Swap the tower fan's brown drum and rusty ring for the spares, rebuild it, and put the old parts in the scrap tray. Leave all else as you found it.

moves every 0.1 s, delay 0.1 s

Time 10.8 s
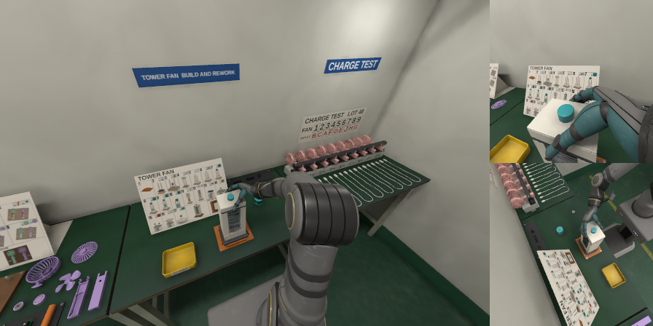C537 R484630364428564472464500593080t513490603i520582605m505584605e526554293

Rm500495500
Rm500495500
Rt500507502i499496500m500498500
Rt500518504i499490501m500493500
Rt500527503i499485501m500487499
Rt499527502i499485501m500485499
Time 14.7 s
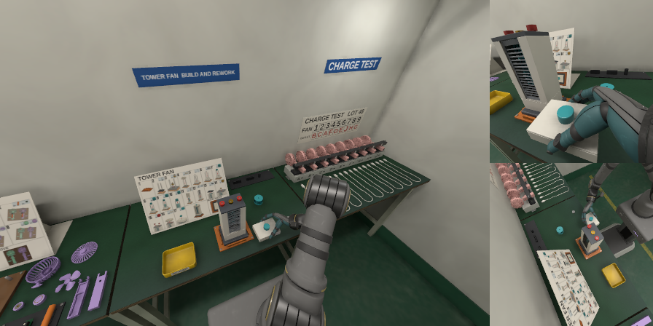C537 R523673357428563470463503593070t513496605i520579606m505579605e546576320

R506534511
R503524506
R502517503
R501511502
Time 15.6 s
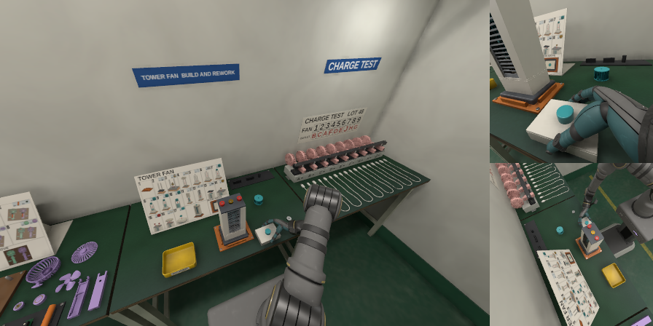C537 R526690362428563470463502593071t514496605i521579606m506579606e551591328

Rt500499500i500501500m500501500
Rt500499500i500502500m500502500
Ri500502500m500502500
R499500500t499499500i500502500m500502500
Rt498498499i500507499m500508500
Rt498497499
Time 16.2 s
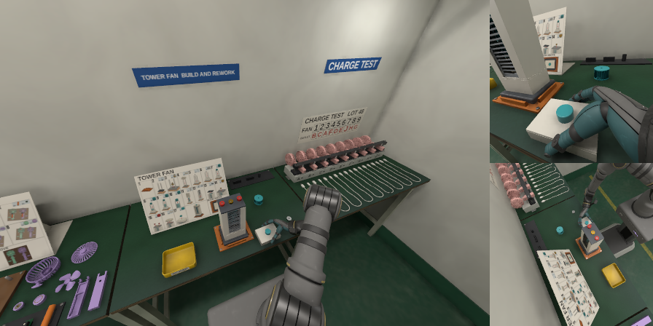C537 R526690362429563470463503593080t514491604i521585605m506585606e551591328

Rt498497499i499504499
Rt498498499
R501493501i499501500
R503482502t499500500
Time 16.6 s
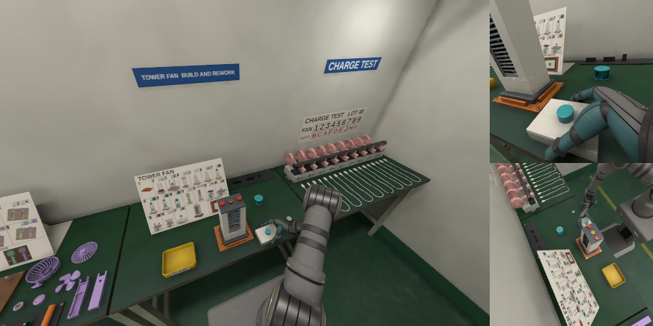C537 R526690362429563470463503593081t512489603i520589604m506590606e551590327

R505474502t501500500
R505472502
R504477502
hold
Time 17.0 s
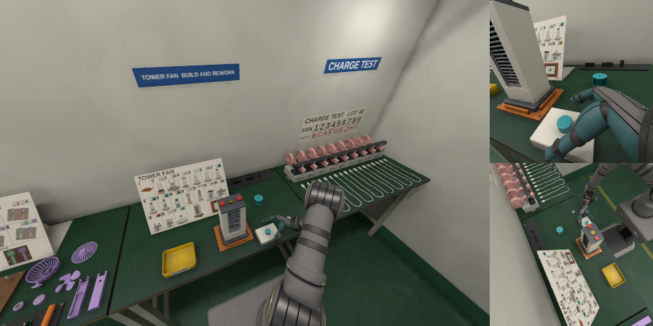C537 R528682362429563470464503593081t513489603i520588605m506590606e550585325

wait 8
R500499500
hold
hold
hold
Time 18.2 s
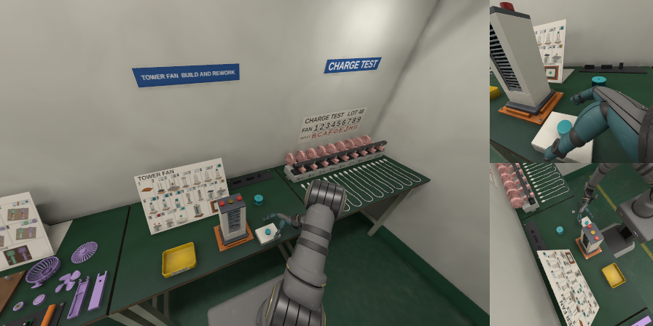C537 R528679363428563470463503593081t513489603i520588605m506590606e549583324

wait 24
R494493504490498499500t500508502i500498501m499498500
R489485508478496498500t500513502i500492501m499492500
R483477514464493497500t500516501i500488500m500488499
R480472516455491496500t499512500i500489500m500489500
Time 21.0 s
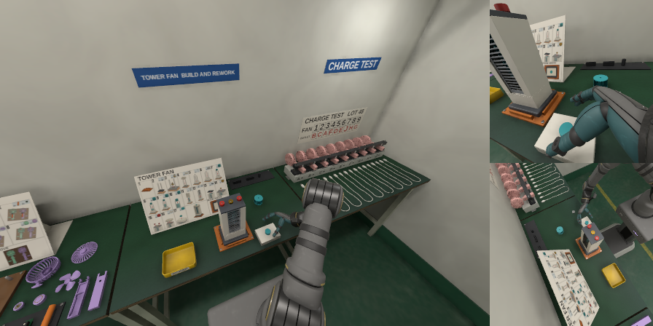C537 R526676364430558458461517590073t513498605i520582606m505585606e544582326

R478470516450490495500t499510500i501491500m500488500
R477470515449491492500t500511500i500489500m500488500
R475463515454495483500t500506500i500489500m500488500
R471455515462499472500t500505500i500491500m500490500
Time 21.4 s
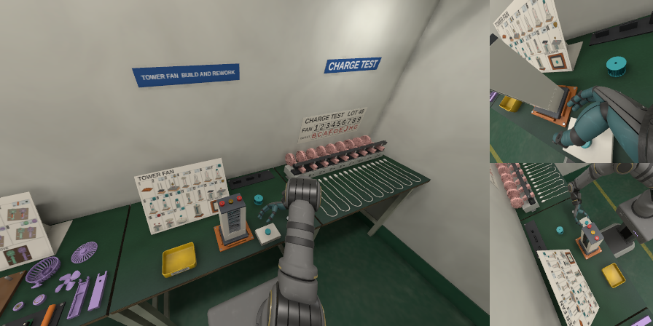C537 R519665368440528425455566560044t513512605i520568606m505569605e533588332

R470450513467501463500t500504500m500495500
R471450511470503459500m500497500
R473453509474505456500t500501500i500498500
R474456508480508454500t501509498i499494499m500494499
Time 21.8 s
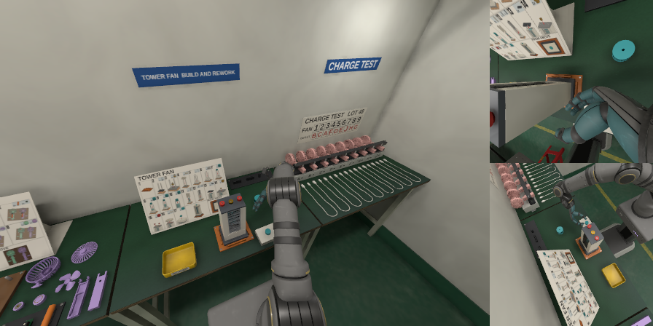C537 R510650372448519417485594531033t513516605i520562606m505562605e523586332

R474459506488511451500t500501500i500500499m500499500
R474462503496512451500i500501500
R479471501501511460500
R484480500503508472500
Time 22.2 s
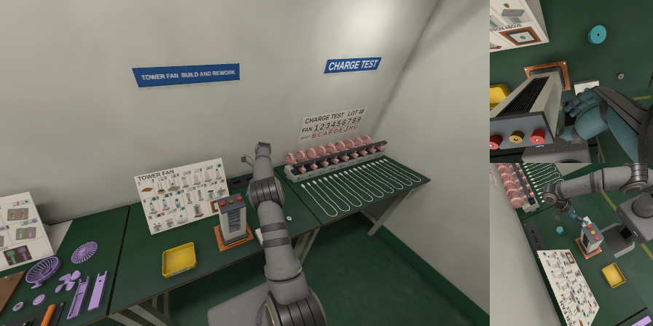C537 R500634374454537419549587512029t513518605i520560605m505560605e508585329

R489487500504507480500
R491489499503506483500e497493495
R491490498503505484500e509491497
R490488498506507482500e515487496
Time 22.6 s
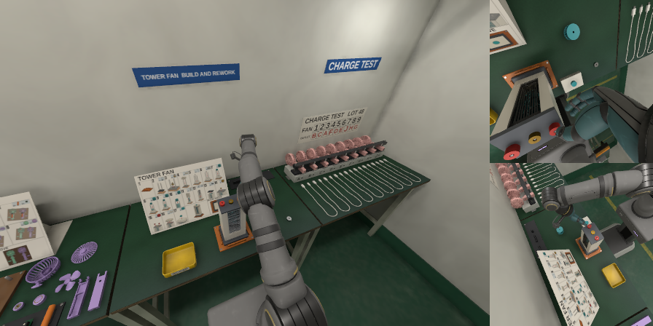C537 R496630374459551425571570510030t513518605i520561606m505561605e506582327

R483483497514511474500e501481487
R476478493522516466500e483475475
R470477488528519463500e473471465
R467480482532521465500
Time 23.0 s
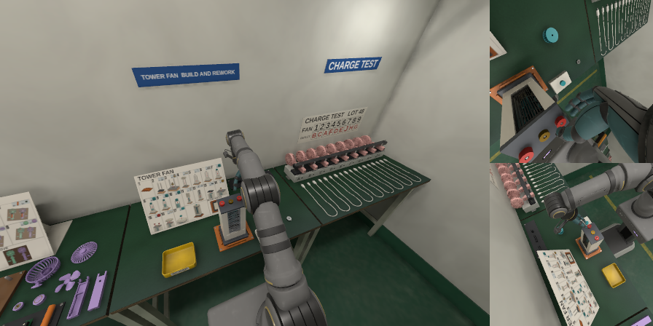C537 R490625373470575441590542508031t513517605i520561606m505561605e503575320

R466487474536522469500
R466494468537521474500
R471499468531517481500
R479502475523512488500
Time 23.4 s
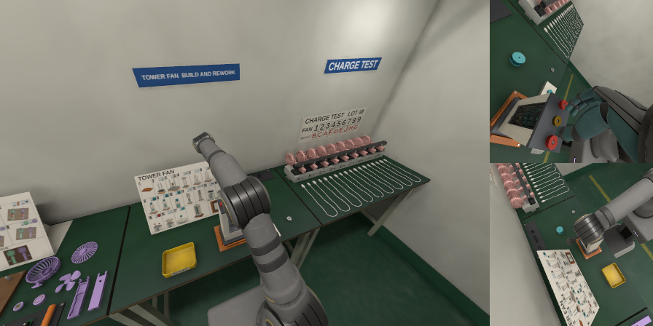C537 R480622367490597478599509495031t513517605i520561606m505561605e497567308

R488503485513507494500
R494502493506503497500
hold
hold
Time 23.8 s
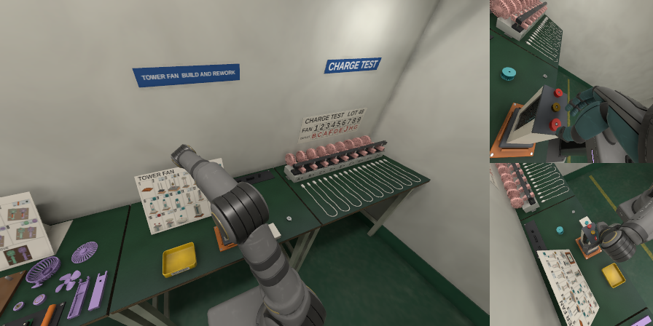C537 R475623360500600500599500485031t513517605i520561606m505561605e495564300

hold
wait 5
R502499501
hold
hold
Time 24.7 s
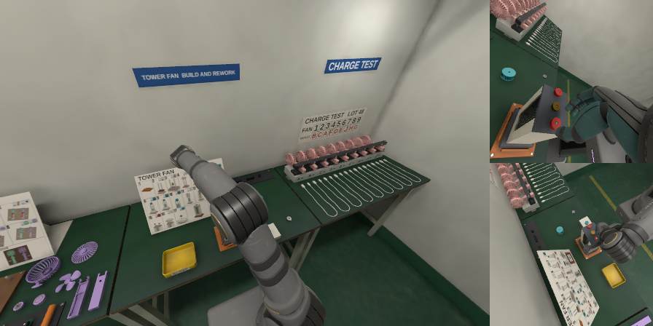C537 R475623361500600500599500485031t513517605i520561606m505561605e495564300

hold
R501506501
R502513501
R502517501
R502516501
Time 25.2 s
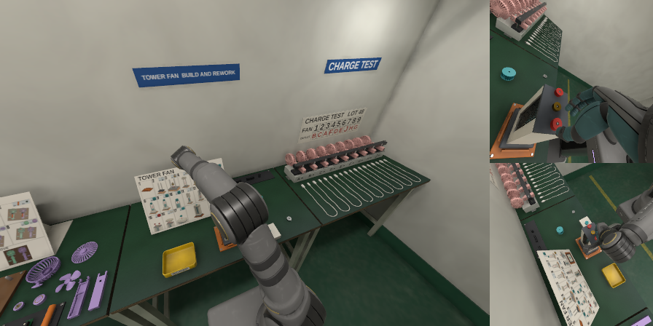C537 R475625361500600500599500485031t513517605i520561606m505561605e495564300

R501514501
R501513500
R501509500
hold
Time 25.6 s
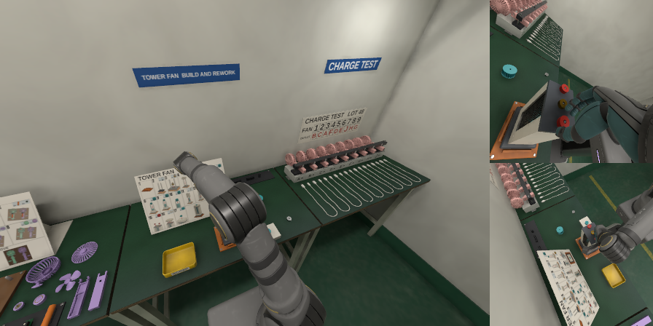C537 R475630361500600500599500485031t513517605i520561606m505561605e494565301

hold
Ri501502500
hold
Rt500504500i501498500m500497500
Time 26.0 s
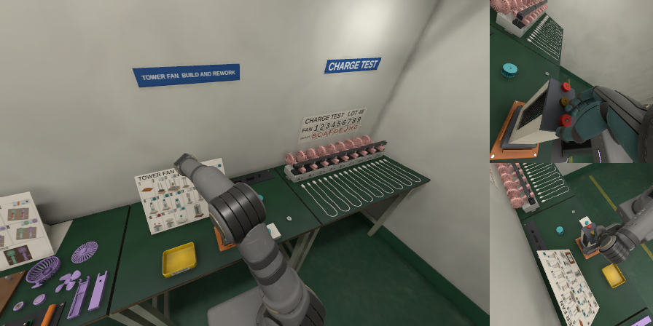C537 R475631361500600500599500485030t513517605i520560605m505561605e494565301

Rt500506500i500496500m500495500
Rt500506500i500495500m500495500
Rt500506500i500495500m500495500
Rt500500499i500495500m500495500
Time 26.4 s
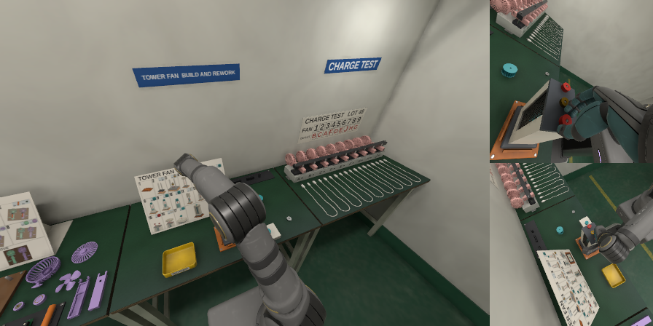C537 R475631361500600500599500485021t513522605i520556605m505556605e494565301

Ri500495500m500495500
Ri500495500m500495500
Ri500495500m500500499
Ri500495500m500501499
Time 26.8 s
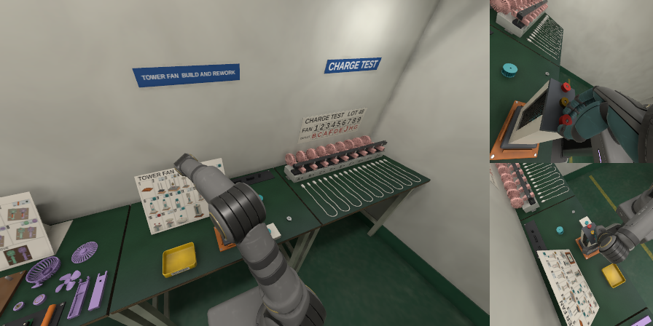C537 R475631361500600500599500485017t513521604i520550606m505552606e494565301

Rt500503500i499499499m500497499
Rt501508499i499498499m500494499
Rt501507499m500495499
R500500501500499500500t501507499i499497499
R500500501500494500500t501508498i499496498m500495498
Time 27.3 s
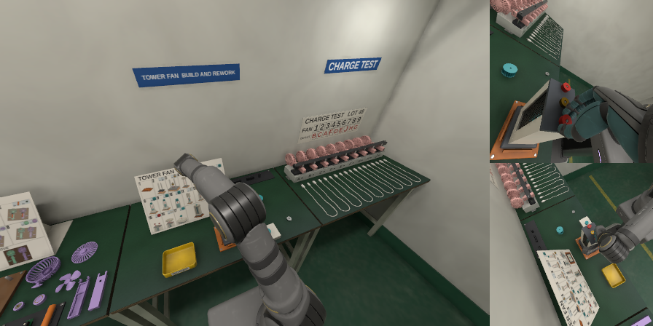C537 R475631361500600500599500485015t513523604i520549606m505551606e494565301

R500500501500486500500i499495498
R500499501500469500500t501508498
R500499501500452500500
R500499501500441500500t500509498m500494498
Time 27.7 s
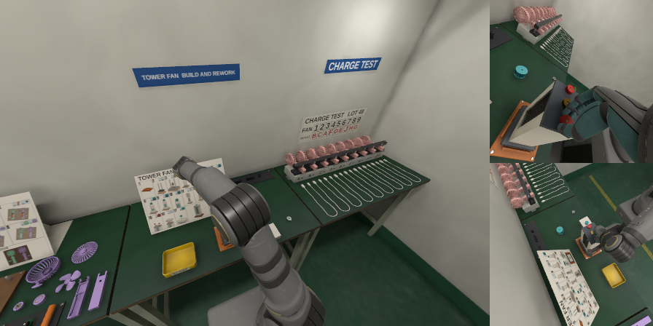C537 R475631361500600500599500517014t514523604i520548605m506551605e498561296

R500499501500436500500t499510497m499493497
R500499501500435500500t498512497
R500499500500435500500i499495498
R501500500500436501500
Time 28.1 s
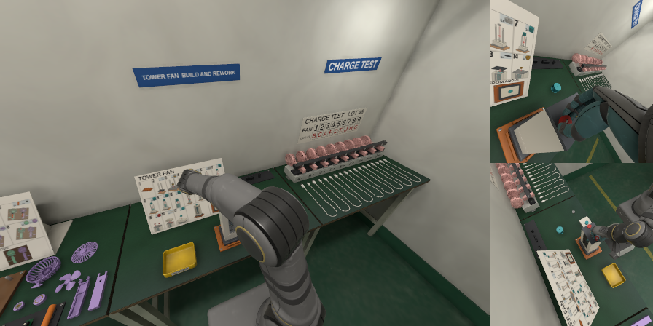C537 R475631361500600500566500575013t514523604i520548605m505550605e507555288

R501500500500437501500
R502500500500441501500
R502500500500446500500
R502500500500452500500
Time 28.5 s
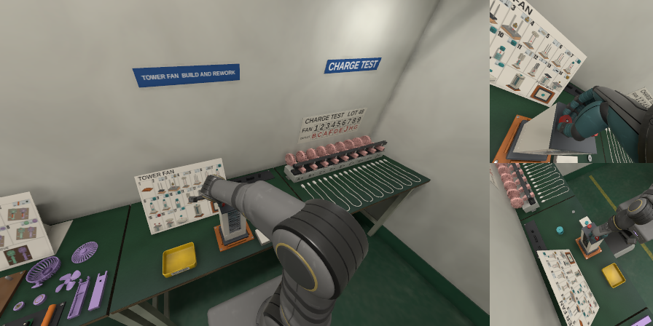C537 R474631361500600499490501599013t515524604i520548605m505550605e522551278

R503499501500457500500t496511497m500493497
R503500502500460501500
R503500502500462501500
R502500501500461501500
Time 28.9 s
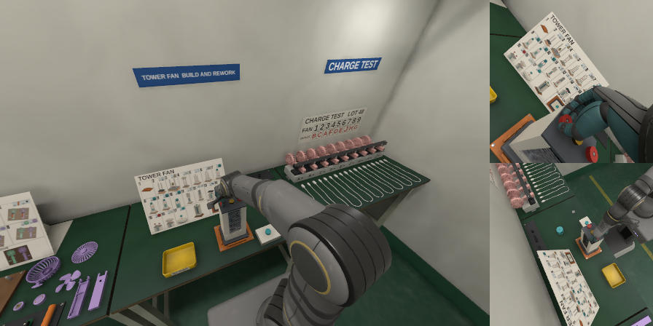C537 R475631361501600500443501582013t514524604i520548605m505551605e525551278

R502500501500458501500
R501500502500455501500
R501499502500448502500e464507525
R501499502500442502500
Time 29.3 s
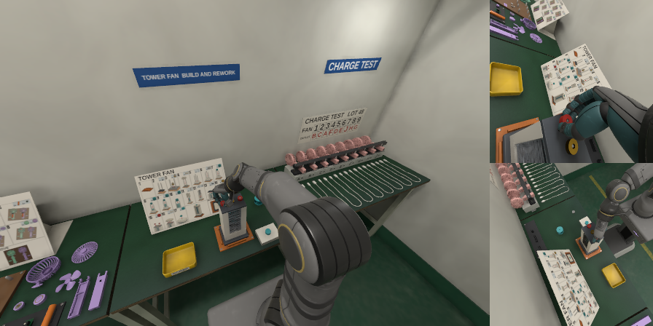C537 R475631361501600500409501542013t514524604i520548605m505551605e519552284

R501499503500437501500
R501500503499436501500t496511497i499496499
R501500502499435501500
R501500502498435501500
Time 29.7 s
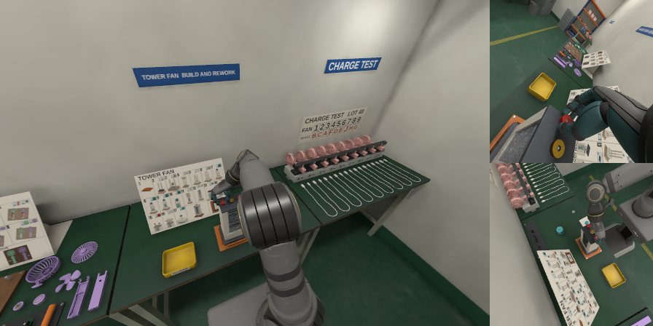C537 R475631361501600501405501468013t513524604i520549605m505551605e505559298

R502500501499436500500
R502500501499440500500
R501500501499458500500e485521521
R501500501498477500500
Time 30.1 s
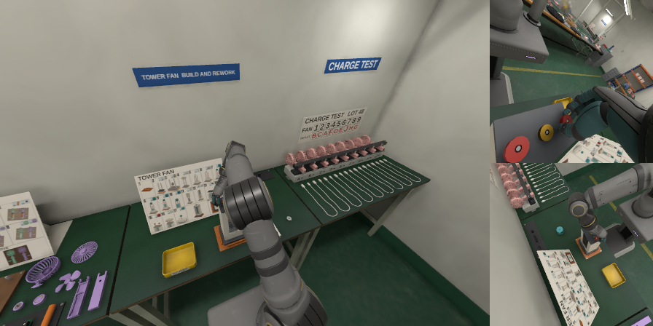C537 R475631360500600501449501414013t513524604i520549605m505551606e498567309

R500500501
hold
Rt496510497m500491496
R500500501500500500500
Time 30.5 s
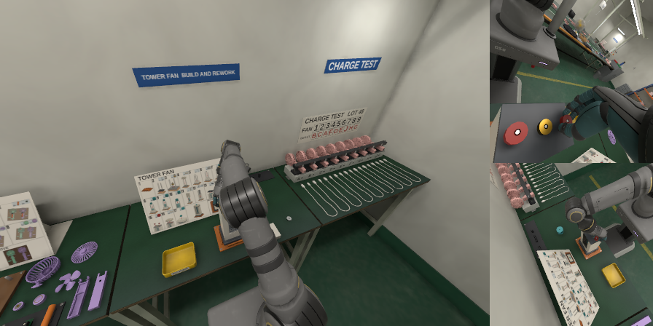C537 R475631360500600500455500411013t512524604i520549605m505551606e497569310

hold
hold
R500500502499502500500t498508497i500497499m500493497
R499500503499505500500t499503499i500499500m500498499
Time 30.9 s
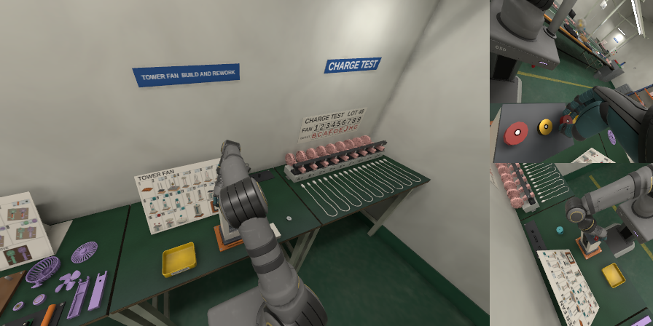C537 R475631361500600500455500411013t512524604i520548605m505551605e497569310

R499500503499507500500t500499500i500501500m500501500
R500499502500512500500t500499500i500502500m500501500
R500498502500529500500t500498500i500502500m500501500
R499498501500548500500t500497500i500502500m500502500
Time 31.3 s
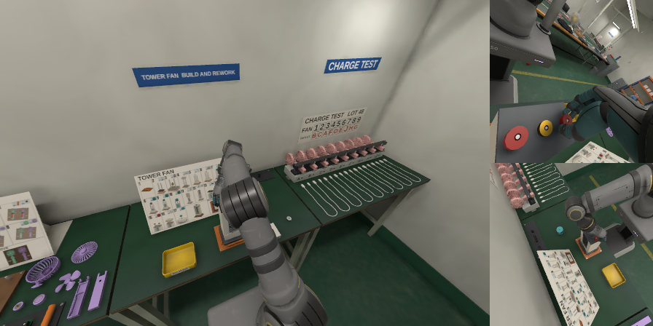C537 R475630361500600500442500419017t512522604i520551605m505554606e498567309

R500498501500562500500t500495500i500507500m500506499
R500498501500568500500t501497500i500509499m500507499e523470457
R501498501500569500500i499509499m500504499
R501499501500569501500i500504500m500501500
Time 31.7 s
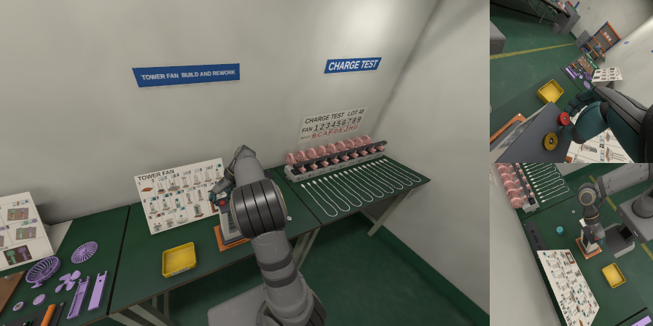C537 R475630361501600500401501483028t512519604i520560605m505560605e506557295

R501500500500566501500i500500501
R501500500500563500500
R501500501500556500500
R500498502501548500500
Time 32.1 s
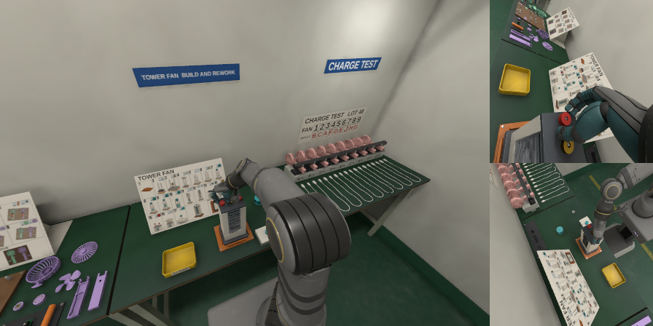C537 R475631361501600499413502550029t513518604i520560606m505560605e518552284

R499498503502541500500
R498498502502539500500
R498498502501538501500
R499498502501539501500
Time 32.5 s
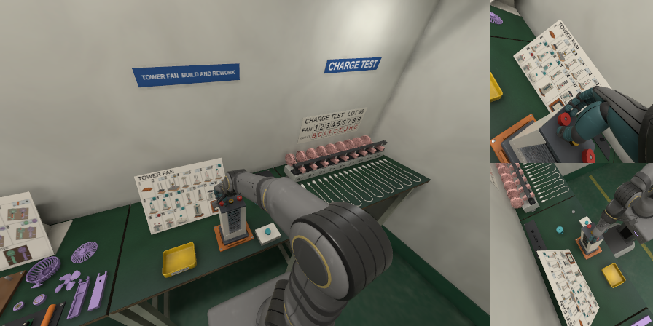C537 R475630361500600499453501588029t513518604i520560606m505560605e525551278

R501499502501540500500
R501499502501547500500
R501499503501556500500
R501499503501564500500
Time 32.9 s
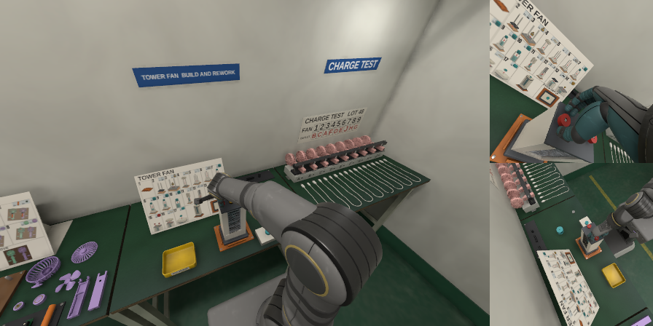C537 R475630361500600499505501600029t513518604i520560606m505560605e521551279

R501499502501569500500
R501500501501570499500
R501500500500570499500
R501501500500570499500
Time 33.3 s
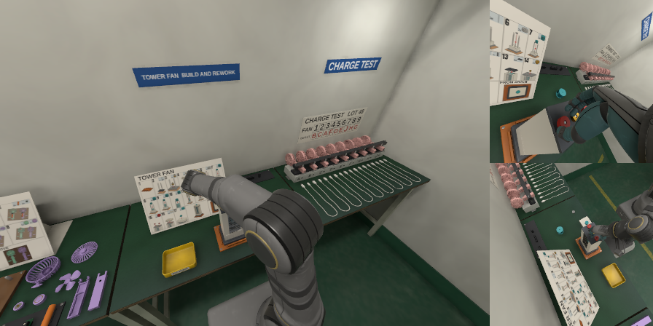C537 R475630362499600500570500571029t513518604i520560606m505560605e511553286

R501502499499570500500
R501503499499569500500
R500503499499569500500
R500502500499554500500
